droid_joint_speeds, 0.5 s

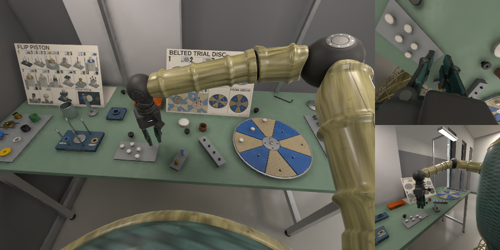R joints 103 -1 79 105 -80 -76 60, 505 279 71, 0 -1 -100, 68 -73 1, 24. Torso joints 605. Base. Head 17 47. Camera 127 23 604, 66 20 -73, 29 -96 0

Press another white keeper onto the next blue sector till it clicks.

[-0.04, -0.43, 0.06, -0.36, 0.04, -0.04, -0.14, 0.79, -0.001, 0.000, 0.000, 0.000, 0.00, 0.00]
